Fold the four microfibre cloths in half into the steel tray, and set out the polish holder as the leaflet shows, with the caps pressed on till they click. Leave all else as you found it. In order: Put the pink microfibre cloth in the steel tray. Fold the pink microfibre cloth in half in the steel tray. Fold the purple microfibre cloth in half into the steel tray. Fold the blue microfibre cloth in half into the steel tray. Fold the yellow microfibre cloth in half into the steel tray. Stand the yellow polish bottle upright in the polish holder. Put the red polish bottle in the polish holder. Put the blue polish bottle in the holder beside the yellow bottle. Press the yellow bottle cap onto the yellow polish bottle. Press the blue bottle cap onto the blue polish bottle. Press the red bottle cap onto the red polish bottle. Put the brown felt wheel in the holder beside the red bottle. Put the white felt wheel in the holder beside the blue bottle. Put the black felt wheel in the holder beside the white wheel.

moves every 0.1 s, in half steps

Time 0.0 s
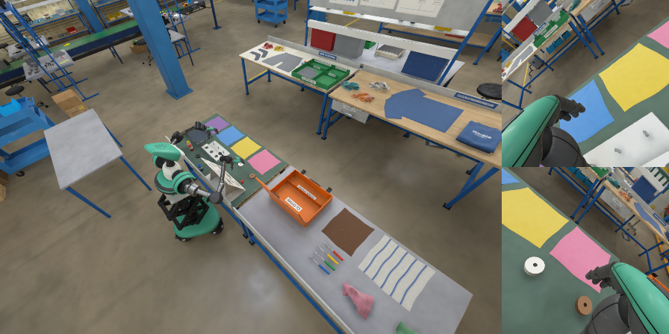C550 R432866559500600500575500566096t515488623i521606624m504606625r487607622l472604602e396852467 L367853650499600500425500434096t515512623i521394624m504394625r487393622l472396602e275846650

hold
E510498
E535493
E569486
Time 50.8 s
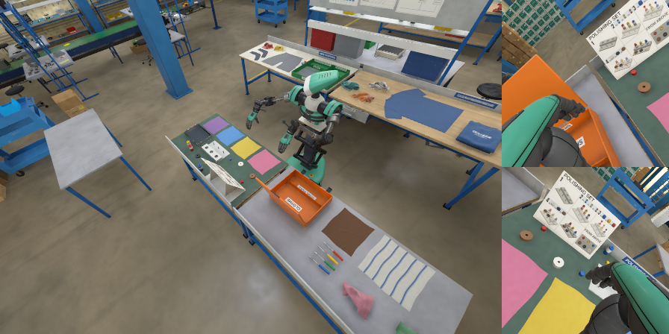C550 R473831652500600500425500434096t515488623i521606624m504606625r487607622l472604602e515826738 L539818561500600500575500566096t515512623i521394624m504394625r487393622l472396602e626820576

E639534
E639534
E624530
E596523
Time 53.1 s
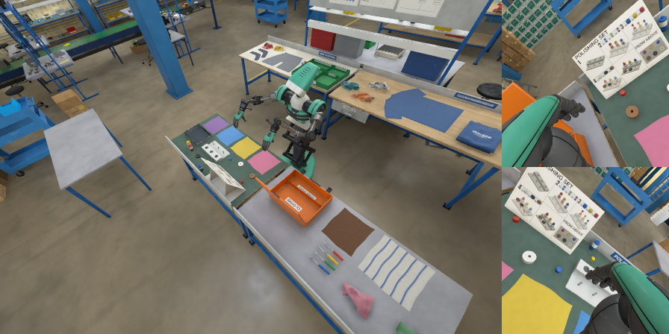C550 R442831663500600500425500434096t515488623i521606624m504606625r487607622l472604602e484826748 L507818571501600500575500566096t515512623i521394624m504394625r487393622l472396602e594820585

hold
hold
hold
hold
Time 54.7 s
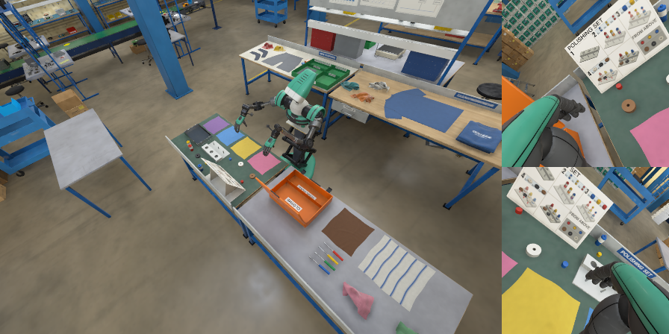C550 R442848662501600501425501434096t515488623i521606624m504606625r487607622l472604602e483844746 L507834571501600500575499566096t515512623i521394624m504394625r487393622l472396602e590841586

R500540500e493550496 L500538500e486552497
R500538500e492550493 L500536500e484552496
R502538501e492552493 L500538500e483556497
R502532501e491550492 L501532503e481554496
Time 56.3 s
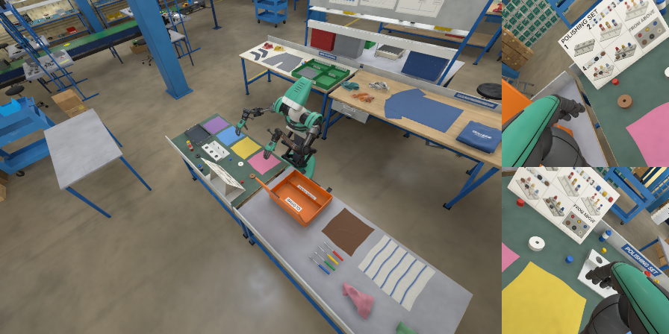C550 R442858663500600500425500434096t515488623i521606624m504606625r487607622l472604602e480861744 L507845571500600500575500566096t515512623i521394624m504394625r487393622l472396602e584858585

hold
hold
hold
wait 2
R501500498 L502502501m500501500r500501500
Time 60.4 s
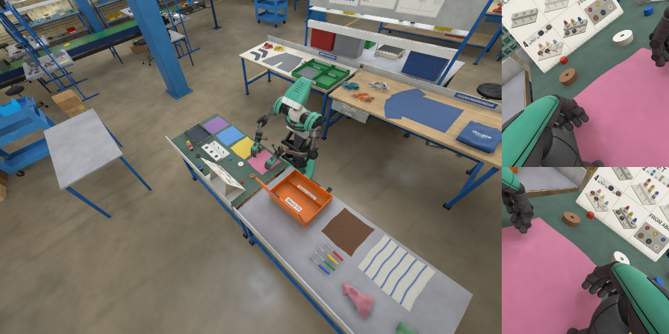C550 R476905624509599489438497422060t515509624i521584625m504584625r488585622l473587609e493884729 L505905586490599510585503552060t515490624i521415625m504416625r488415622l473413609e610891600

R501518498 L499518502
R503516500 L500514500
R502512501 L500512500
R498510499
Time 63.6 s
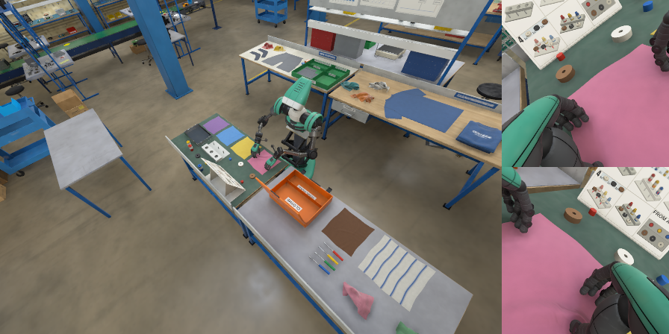C550 R476908623510599489438498422042t515519624i521573625m504580626r488568622l473571609e493885729 L505907586493599513585500552061t515491624i521415625m504416625r488415622l473413609e608891600

R503510503501500498500m500494499r500503500l500503500 L502510501500500500500
Ri500502500r500506500l500506500 L502508501500500500500
Rm500495500r500507500l500506500
Rm500495500l500504500 Lt500496500i500501500m500501500r500505500l500505500
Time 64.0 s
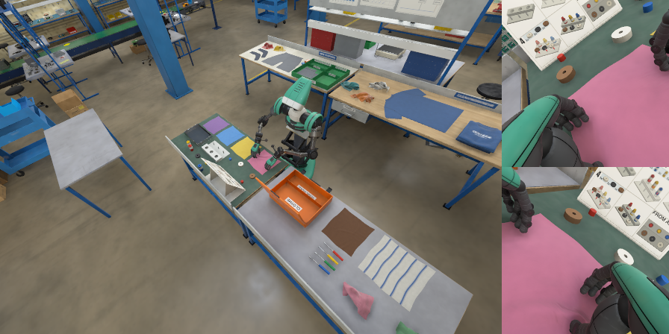C550 R476908623509599489438497422043t515519624i521575625m504580625r488574622l472576609e493885730 L505907586491599512585501552061t515491624i521415625m504416625r488415622l473413609e609892600

Rm500494500 Lt501488500i500505500m500503500r500506500l500506500
Rt499499500m499493499 Lt501479498i500511499m500506499
Rm499492499 Lt501478497i500512499m500508499r500504500l500503500
Rt500501500m499497500r500498500l500499500 Lt501484497i500510499m500510499r500505500l500505500
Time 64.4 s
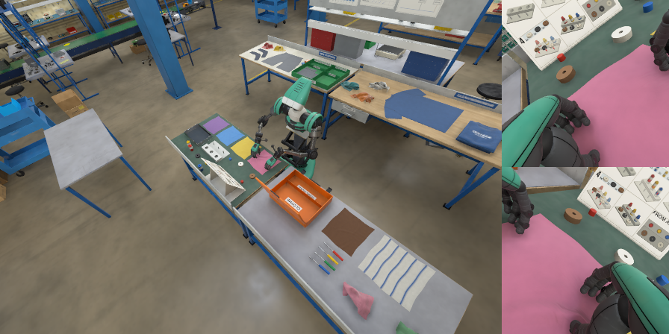C550 R476908623510599489438497422043t515519624i521575625m504579625r488576622l472577609e493885729 L505907586491599512585501552037t516473623i521425625m504417624r488421622l473419609e609892600

R503508503t500507500i500497500m500497500r500496500l500497500 L502506501t499514502i500495501m500504501r500499500l500499500
Rt501513498i500494499m500496499 Li500491501r500497500l500496500
R500500500500500500500t501517497i500492499m500495499l500497500 L500500500500500500500t499517502m500500501r500495500
Rt501514497i500493499m500493499r500498500l500497500 Lt500508500i500497500r500498500l500498500
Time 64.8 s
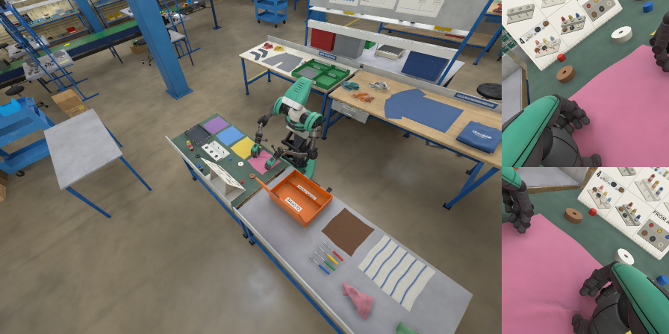C550 R476908623509599489438497422029t516530623i521569624m504578625r488572622l472574609e493885729 L505907586491599511585502552049t515484624i521420626m504420625r488419622l473417609e609892600

Ri500494499m500493499r500497500l500496500 Lt500505500
Rt500506499i500495499m500495500r500495500l500495500 Lt500504500
Ri500496499m500495500r500495500 Lm499500501
Rt500501500i500498500r500496500l500496500
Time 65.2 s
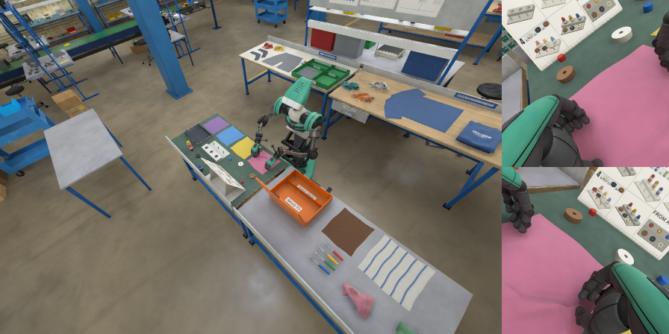C550 R476908623510599489438497422012t516539621i521563623m504570624r488568622l472569609e493885730 L505907586491599511585502552054t515488624i521420626m504420625r488419622l473417609e609892600

Rt500497501i500500501r500496500l500497500 Lt500499500
Rt499494502i500501501l500497500
R500502500t499494502i500502501m500500501r500497500 L500504500m500499500
R500506500t499495502l500498500 L500506500
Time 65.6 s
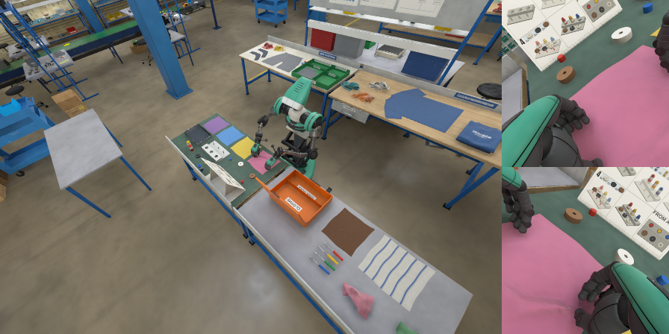C550 R476908623510599489438497422016t516535623i521563624m504569624r488564622l472566609e493885729 L505907586491599511585502552053t515488624i521420626m504420626r488419622l473417609e609892600

R500508500
R501508498t500498501 Lt500499500
Rr500499500l500499500
Rt500503499i500498500m500499500r500499500 Lt500496500i500504500m500503500r500503500l500504500
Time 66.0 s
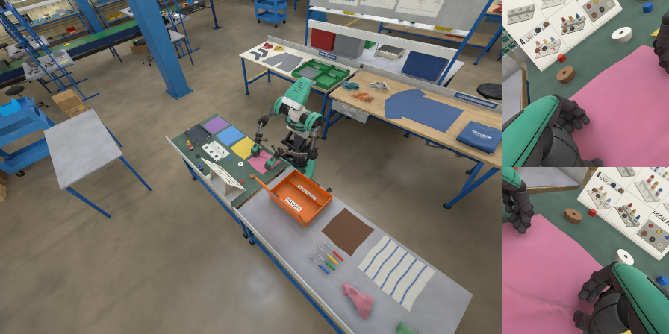C550 R476909623509599488438496422018t515533624i521564625m504568625r488563622l472564609e494885729 L505907586491599511585502552053t515487624i521420626m504420625r488419622l473417609e609892600

R502506501t502516495i500491498m500496499 Lt500495500i500505500m500505500r500505500l500505500
Rt504530487i499484495m500492498 Li500505500r500505500l500505500
Rt505533482i499481492m500489496r500498500l501499500 Lt500495500i500505500m500505500r500505500l500505500
Rt503524486i499485493m501491497r500497500l501498500 Li500506500m500505500r500505500l500505500
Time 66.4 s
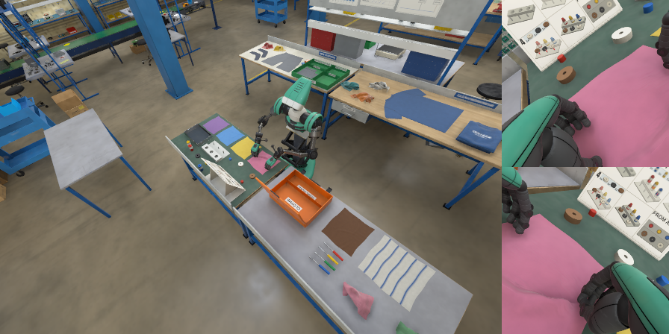C550 R476909623509599488438496422000t516552617i520557623m504559622r488563622l472563609e494885729 L505907586491599511585502552045t515484625i521426626m504421625r488425622l473424609e609892600

Rt504519489i499483493r500496500l500497500 Lt500495500i500506500r500505500l500505500
Ri500482493m500495499r500494498l500497500 Lt500495500i500506500m500506500r500505500l500505500
Rt504519488i501481492m500494498r500493498l500497500 Lt500495500i500506500m500501500r500505500l500505500
Rt504520488i500480492m500493498l500497500 Lt500495500i500506500r500505500l500505500
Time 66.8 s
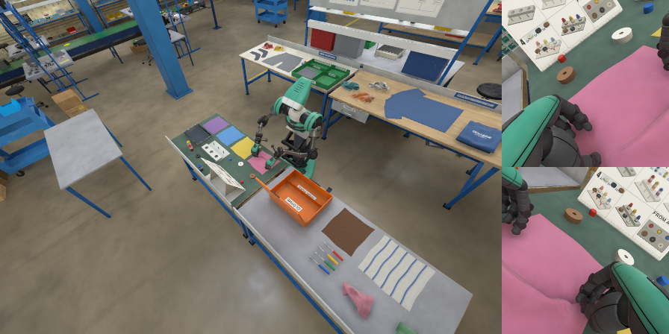C550 R476909623509599488438496421000t515555616i524555623m504556622r487558621l472559609e494885729 L505907586491599511585502552037t515479625i521434626m504422626r488431622l473430609e609892600

Rt504520488i497481492l500497500 Lt500495500i500506500r500505500l500505500
R502506501m500495499r501497499 L502504501t500494500i500506500r500505500l500505500
Rt506518489i500480491m501494498r501497499l500498500 Lt500494500i500506500m500501500r500505500l500505500
Rt507519488 Lt500493500i500506500m500501500r500505500l500505500
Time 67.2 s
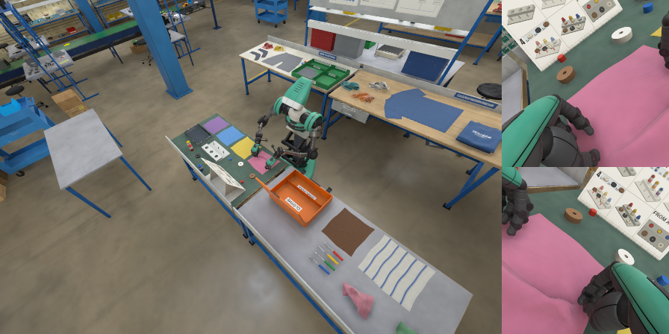C550 R476909623509599488438496421000t513556617i519555624m503556622r488556620l472557609e494885730 L505907586491599511585502552029t516475625i521441626m504420626r488438622l472436609e609892600

Lt499493500i500506500r500505500l500505500
Rt507519488i500480491m501493498l500499500 Lt499492499i500507500r500505500l500505500
Lt500496499i500507499m500501500r500505500l500505500
R501506498i499479491 Lt500497499i500507498r500505500l500505500
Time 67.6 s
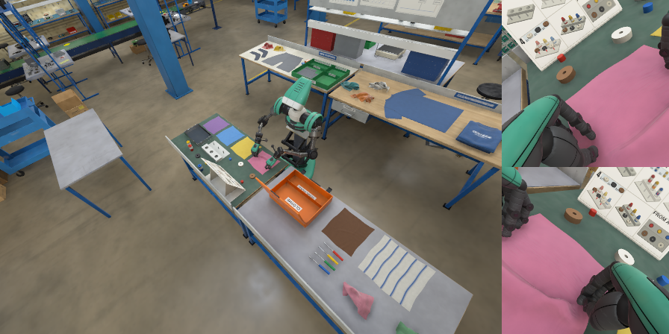C550 R476909623509599488438496422000t513556617i520555624m503556623r488555620l472555609e494885730 L505907586491599511585502552020t515470625i521450625m504420625r488444622l472443609e609892600

Rt507520487r500499500l500499500 Lt501488497i500506498m500503500r500497500l500497500
R502506501 Lt503472490i499512495m500507499l500495500
Rm501493498l500499500 Lt505461480i498518490m500512497
R500500500500500500500t501484508i498502502m501502503r499502502l500497500 L500500500500500500500t505465480i497520489m500513497r500499500l500499500
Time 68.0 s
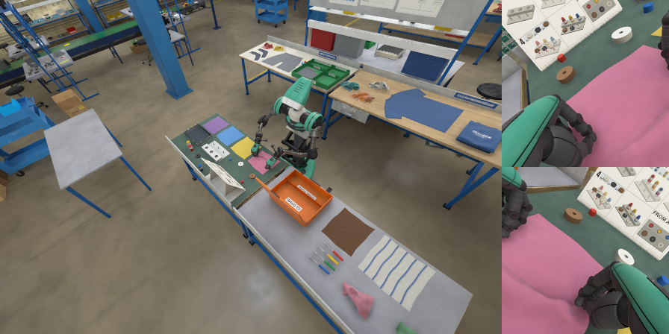C550 R475909623509599488438496422000t514558616i523551624m503555623r488554620l472554609e494885729 L505907586491599511585502552000t512453619i521453624m504428624r488441622l472439609e609892600

Rt501486509i498500502m501499503r499499502l500495500 Lt506470483i496521489m500510498r500501500l500501500
Ri498498501m501498502l501495500 Lt508481489i498518490m500505499r500502500l500502500
Rt501492505i499493498m500497501r500495500l501497500 Lt508484491i498516491m500503500r500503500l500503500
Rt501493503m500495500r500495500 Lt508485492i498515491m500504500r500504500l500503500
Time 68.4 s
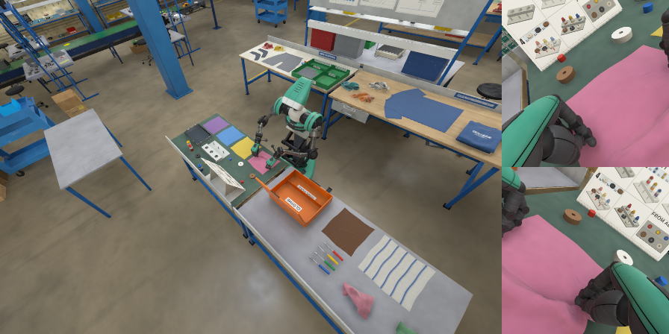C550 R475908623509599488438496422000t514554622i523554627m503553626r487552622l473549609e493885729 L505907586491599511585502552000t511442615i520459622m504434623r488443622l472441609e609892600

Rm500494500r500495500 Lt508484491m500504499l500503500
Rm501493499r500496500
Rt503506497i497489496m501495497 Lt504516509i501494503m500500502r500504500l500504500
Rt505522488i496480492m502491494 Lt505515509m500501502r500505500l500505500
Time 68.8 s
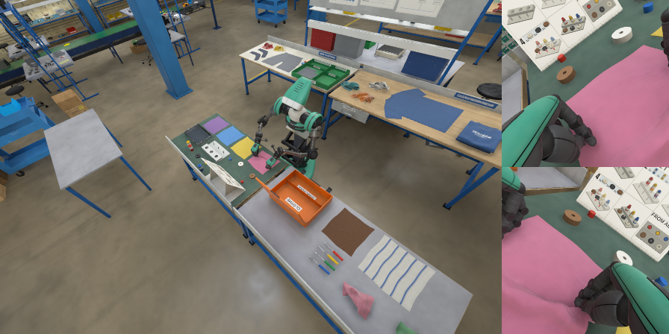C550 R475908622508599488438496422000t514554621i522552626m503552626r487547622l473549609e493885729 L505907586491599511585502552000t510447619i521456623m504435624r488447622l472445609e609892600

Rt507531479i496474487m502487492 Lt505512508m500502502r500506500l500505500
Lt505505504m500504501r500506499l501505500
Lt505503503m500505500
Rt506529481 Lm500506499
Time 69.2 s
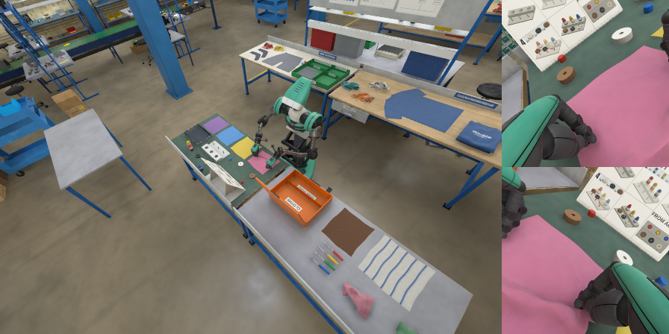C550 R475908622508599488438496422000t514556620i522550625m504552626r487547622l473549609e493885729 L505907586491599511585502552000t510450622i521454624m504438626r488453621l473451609e609892600

Lt505503502i500497501m500507499
Li500498501
Lm501506500
Lm501507499
Lt506494499i499505498m501505498
Lt507478490i498513494m501509495
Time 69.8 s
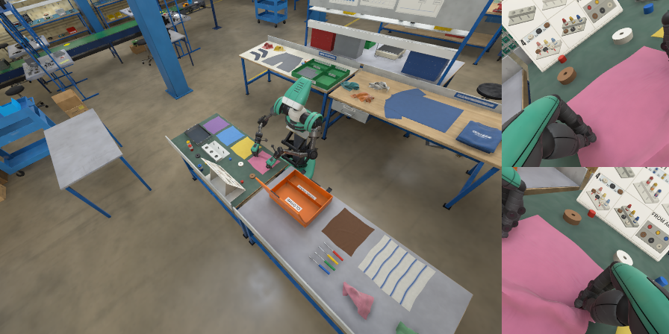C550 R475908622508599488438496422000t514557620i522550626m504552626r487547622l473549609e493885729 L505907586491599511585502552000t510450623i521453625m504441627r488453621l473451609e609892600

Lt510464479i497520489m501513493
Lt511462476i497522488m501514493
hold
Lt510467478i497519489
hold
hold
Lt510468479
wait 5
R503502500 L499498502
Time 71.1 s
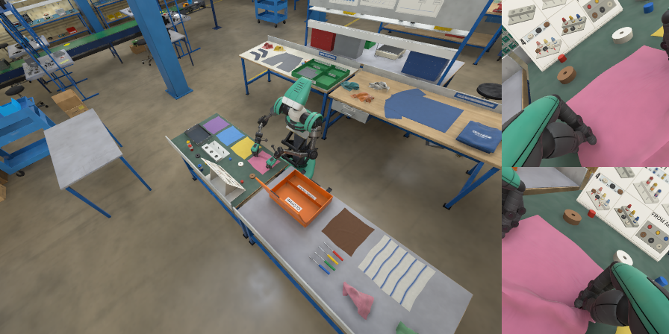C550 R475908623508599488438496422000t514557620i522550626m504552626r487547622l473549609e493885729 L505907586491599511585502552000t510444621i521456623m505439626r488453621l473451609e609892600

R503496500 L499492502
R502490501 L497486500m500516493
R502484501 L498482499
R500482500 L501482498
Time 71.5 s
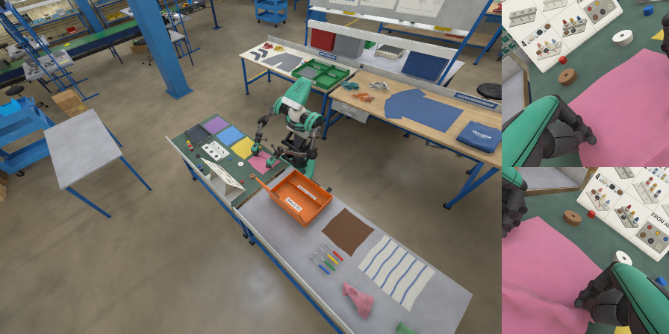C550 R475906623509599488438496422000t514557620i522550626m504552626r487547622l473549609e493885729 L504905586491599511585502552000t510444621i521457623m503439627r488453621l473451609e608891599

R500482500 L502482501
R500482500 L500482500t505514503i500493503m501503499r500496500l500496500
R500482500 L500482500i501492503m500503499
R500486500 L500486500t505506501i501496501m500504499
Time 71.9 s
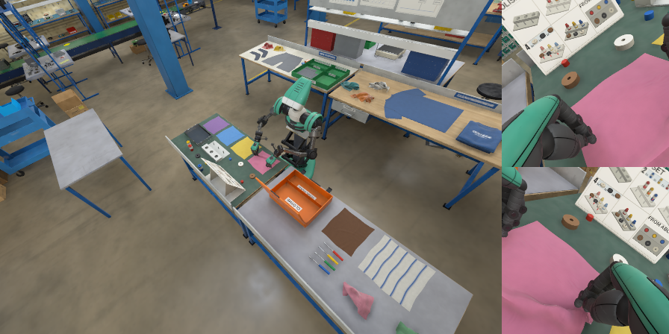C550 R475903623509599488438496422000t514557620i522550626m504552626r487547622l473549609e492884728 L505901586491599511585502552000t510449621i521455624m504440626r488451621l473448609e607890599

R500492500 L500492500t505493497i501502499m500506498
R500496500t502500499i498493497m501494497r500504500l500504500 Lt504501500i501496501m500503499
Rt501497499i499494498m500495498 Lt503505501i501494502
Rt500496499i500495498m500496498 Lm501502499
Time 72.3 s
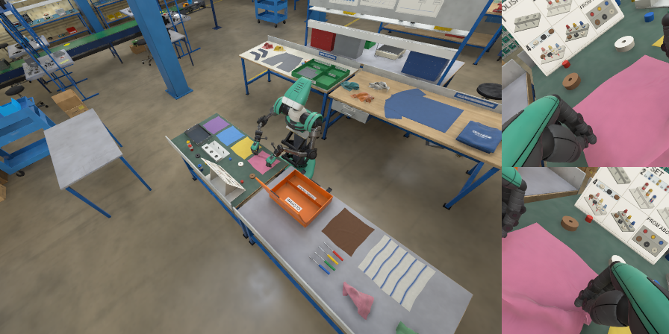C550 R475901622509599488438496422000t514555620i522551626m503552626r487550622l473552609e492883728 L505900586491599511585502552000t511449620i521455623m503441626r488449621l473447609e607890598

Rt500498499 Li502495502
Rt499494501i501500500m501498499 Lt502504502i502495503
Rt499495501
Rt499495501m500499500 Lt502503501
Rt498495501i501501500m500499500 Lt501509503i502491503m500503499
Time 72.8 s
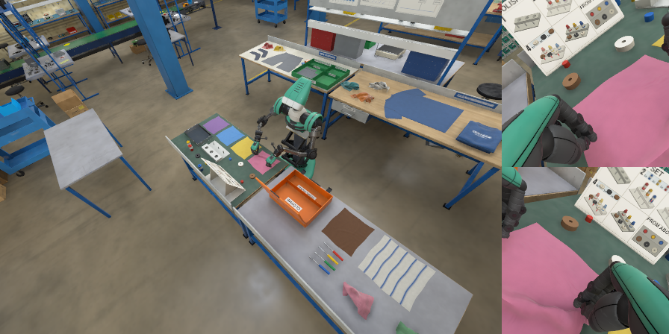C550 R475901622509599488438496422000t514551619i524549625m503551625r487551622l473553609e492883728 L505900586491599511585502552000t511451621i523453625m504442626r488449621l473447609e607890598

Ri501502501 Lt500522505i501471505m501512485r502508492l502504497
Lt497543504i498455502m502517466r503517472l508514485
Rt497495501i501503501 Lt502545501i496455497m502510456r502513455l509517466
Lt503540497i494470495m501501466r501502458l504509459
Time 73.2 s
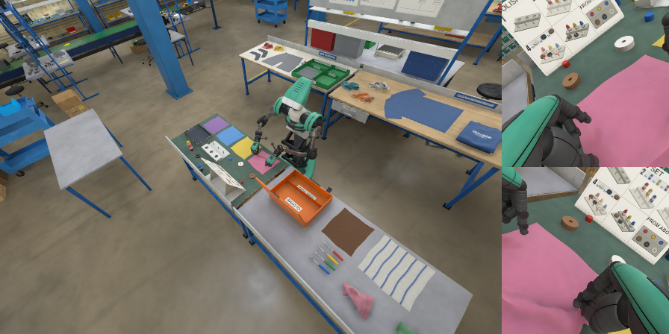C550 R475902622509599488438496422000t514550619i524548625m503550626r487551622l473553609e492883728 L505900586491599511585502552040t510490626i522411629m506459592r490466592l480462593e607890598

Rt497495501i502503501 Li496482495m500498483r500495478l500500470
Rt496495500 Li496492497r500497493l499497485
Ll500499496
Lr500500499l500500498
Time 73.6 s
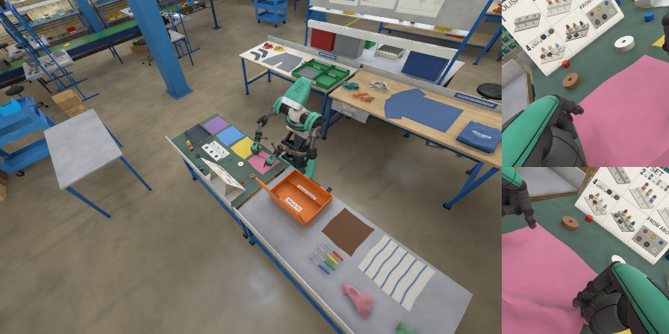C550 R475902623509599488438496422000t514549618i525549625m503549625r487551622l473553609e492883728 L505900586491599511585502552071t514512623i517396624m506457575r491462569l479462562e607890598

Ri501503501 Lt501500500r500499499
Rt496497500 Li499499499
Rt495491502i501505501m501500500 Lt501500500l500499499
Rt495483504i501519503m502493489r501495495l501498499 Lr499499499
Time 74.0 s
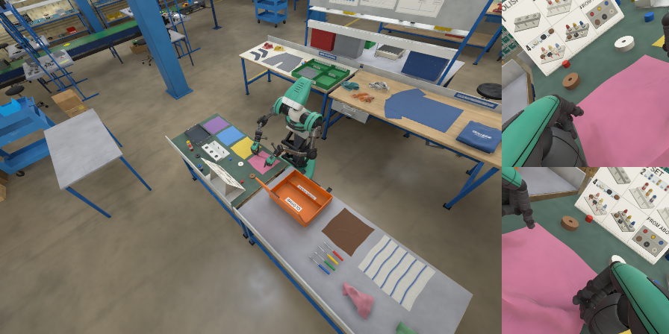C550 R475902623509599488438496422000t515546618i526553626m504548624r487550622l473553609e492883728 L505900586491599511585502552070t515512623i516398625m506457575r491461568l479462561e607890598

Rt494459506i497541502m502489470r503484476l507488489
Rt494448503i496545499m500493460r503486457l510482469 Ll500500499
Rt493457499i495534497m500500461r501496455l505489457 Lr500499499l500500499
Rt501477497i497520495m501506479r500504473l500499467
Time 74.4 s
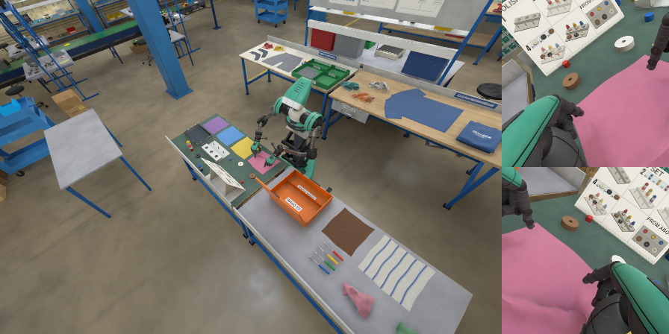C550 R475902623509599488438496422060t508495622i522599626m505541579r491537573l480535571e492883728 L505900586491599511585502552070t515512623i516399625m506457575r490460566l479461560e607890598

Rt501489498i496510497l499503483
Rt501495500i495505498r500500498
Rt500498500r500500498l500500498
Rt501500501l500500498
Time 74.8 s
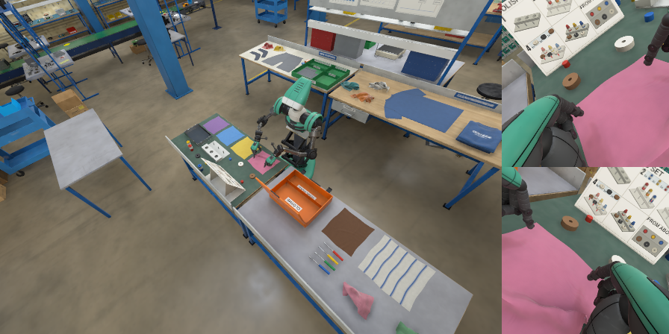C550 R475902622509599488438496422072t510488621i517606624m506544575r491538568l479538562e492883728 L505900586491599511585502552070t515512623i516399625m506457575r490460566l479461560e607890598

Ri499500500
Ri499500500r500501499
Rt501500500l500501499
Rt501500500
Rr499501499
Rt501500501i499500500
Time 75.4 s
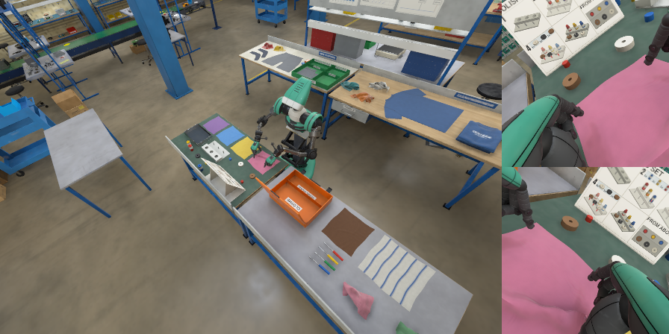C550 R475902622509599488438496422072t511488622i516606624m506544575r490539566l479539560e492883728 L505900586491599511585502552070t515512623i516399625m506457575r490460566l479461560e607890598

Rr500501500
hold
Rt503500500
hold
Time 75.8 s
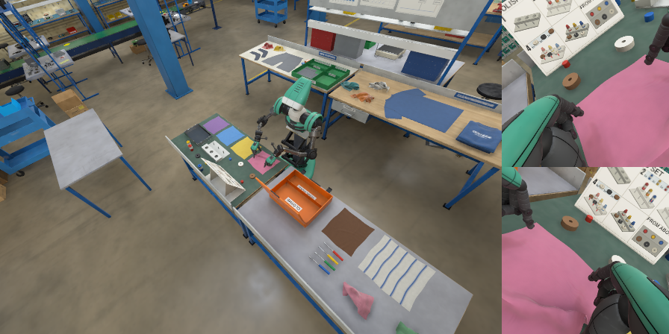C550 R475902622509599488438496422072t513488623i515606624m506544575r490540566l479539560e492883728 L505900586491599511585502552070t515512623i516399625m506457575r490460566l479461560e607890598

hold
hold
hold
hold
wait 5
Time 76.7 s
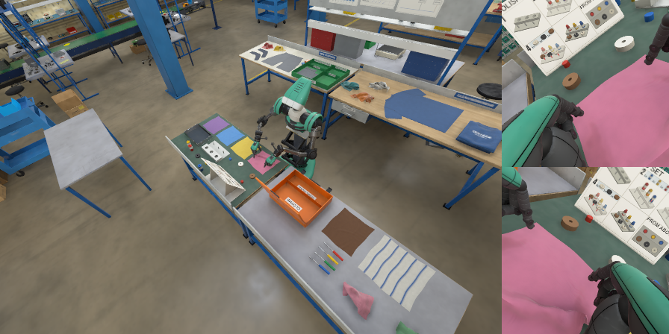C550 R475902622509599488438496422072t515488623i515606624m506544575r490540566l479539560e492883728 L505900586491599511585502552070t515512623i516399625m506457575r490460566l479461560e607890598

R500500500t500511502i500495502 L502500501t500490501i499504500
R501502498500502500500t500517502i500490502 L502502501500498500500
R501504496500504500500t500516501i500489501 L502506501502496501500t500491501i500502500
R501506496500506497500t500511500i500488500 L502508504502494501500t500495501i500498499
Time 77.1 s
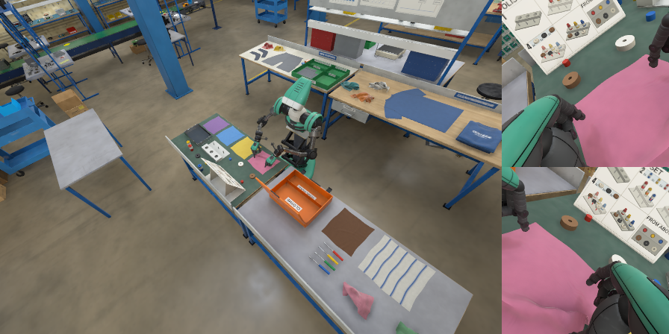C550 R475902622509599488437497423050t515504625i515594625m506544575r490540566l479539560e492884727 L505901586490599512584502554056t515502624i515407627m506457575r490460566l479461560e607890599

R500506494500506497500t500504500i500490500 L503510503502494501500t500497500i500496498
R501508493500506497500t500508500i500495501m501500499 L503510503502494501500t500498500i500496498
R501508493498506499500t501518499i501485500m501500497r500500497l500500498 L503510503502494501500t500490501i500502501m500500498r500500499l500500499
R501506493498506499500t500501500i500499500m501500500r499500500l500500499 L502510504502494501500t499500500i500493498m500499500r500500499l500499500
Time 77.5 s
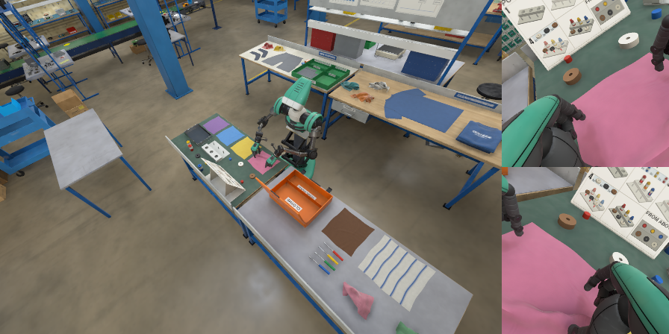C550 R476904620510599487433497426030t516517624i516581626m506544573r490540565l479539559e493885726 L505903587489599512582502558049t515496625i515408627m506457574r490460566l479461559e608892600

R501506493500506497500t500508499i500488499m500500499r500500499l500500499 L502510504500494500500t500502500i500495498r500500501l500500501
R501506493501506498500t499490500i499506499m500500502r500500501l500500501 L503510503500494500500i500498498r500500501l500500501
L502508501502494501500i500503500
R501502498500502500500t500492500i500507500 Lt500494500i500505501m500500499r500500499l500500499
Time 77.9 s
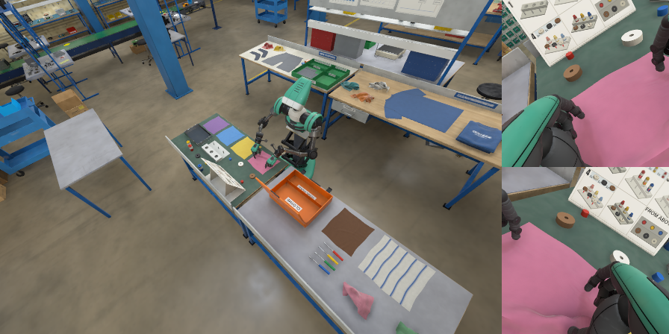C550 R476905619511599487431498428039t515510624i515584625m507544574r490540566l479539559e494885724 L505905587488598513579502561054t515499625i515405626m506456575r490460566l478461560e609893602

Lt501478500i501520502m500500497r500500497l501500498
L502500501t500497500i500503500m500501500r500500499l501500500
R500500500 Lt500508499i500496498r500500501
Ll500500501
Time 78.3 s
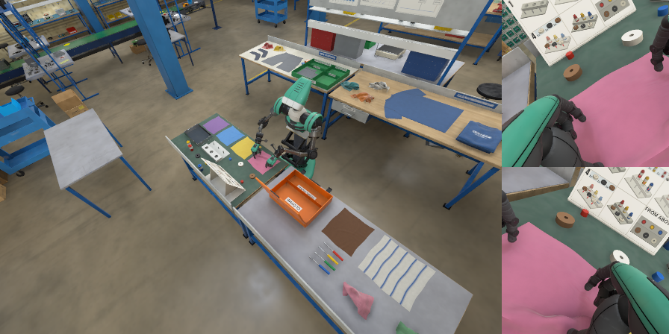C550 R476905619511599487430498428041t515508624i515585625m507544575r490540566l479539559e494886724 L506905588487598513579502561047t515495625i515410626m506457574r490460566l479461559e609893602

R500502500 L500500500
R500508500501500498500 L500506500501500498500
R501516498 L500512500503500497500
R501518498501500498500 L500514500503500497500
